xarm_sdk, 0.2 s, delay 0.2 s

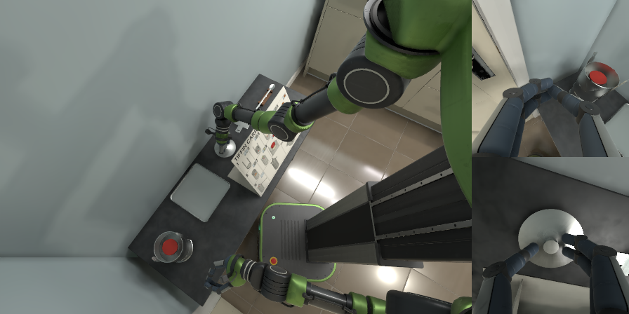R 450 -395 807, 0 0 -100, -17 -99 0, 35, tips 0 -27 145, 12 26 147, -12 25 146. L 436 202 1041, 77 36 -53, 43 -90 0, 0, tips 0 5 144, 12 -5 146, -12 -4 146. Base. Camera 316 123 1937, 6 -38 -92, -100 -5 -4
right.set_servo_cartesian([450.3, -394.7, 807.4, -179.7, 0.0, -9.8])
right.set_gripper_position(239)
right.move_thumb(0.0, -27.0, 145.3)
right.move_index(11.5, 25.7, 146.7)
right.move_middle(-11.5, 25.4, 146.1)
left.set_servo_cartesian([435.8, 201.5, 1041.3, -179.8, -58.0, 25.2])
left.set_gripper_position(0)
left.move_thumb(0.0, 4.6, 144.3)
left.move_index(11.5, -4.7, 146.3)
left.move_middle(-11.5, -3.7, 146.5)
base.move(0.0, 0.0, 0.0)

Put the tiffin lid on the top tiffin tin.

right.set_servo_cartesian([450.5, -394.4, 807.4, -179.8, 0.0, -9.8])
right.set_gripper_position(183)
right.move_thumb(0.0, -23.0, 145.2)
right.move_index(11.5, 20.7, 146.7)
right.move_middle(-11.5, 21.4, 146.1)
left.set_gripper_position(2)
left.move_thumb(0.0, 2.6, 144.3)
left.move_index(11.5, -4.3, 145.8)
left.move_middle(-11.5, -1.9, 145.6)
